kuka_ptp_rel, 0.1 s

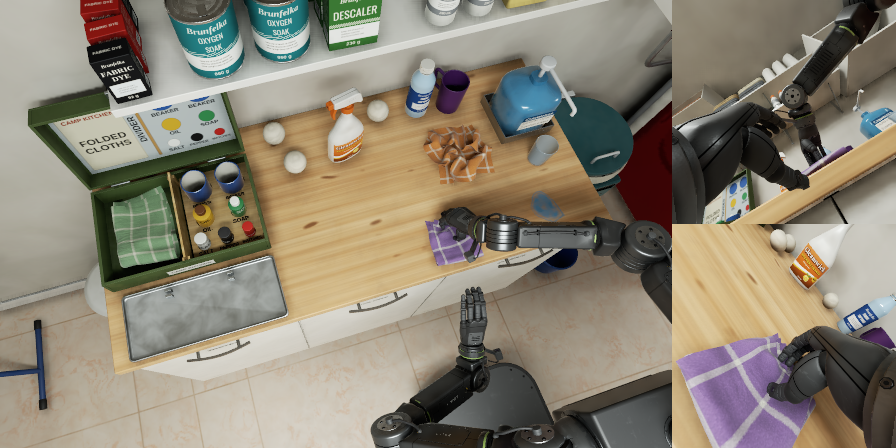R joints 79 4 -92 74 48 -62 60, 592 105 915, 2 1 -100, 94 34 2, 32, tips 12 17 104, 17 62 105, 3 63 105, -11 62 102, -24 63 91. L joints 23 50 -87 115 -102 -81 123, 407 123 926, 97 -24 -10, -10 2 -99, 70, tips 13 2 104, 18 -80 106, 4 -80 105, -11 -81 102, -23 -80 90. Torso joints 721. Base. Camera 270 540 2077, 35 -12 -93, -30 -95 1

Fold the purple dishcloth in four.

R: PTP_REL {A1 -0.03, A2 0.31, A3 -0.01, A4 1.33, A5 -0.21, A6 -0.66, A7 0.47}
R: GRIP(33.3)
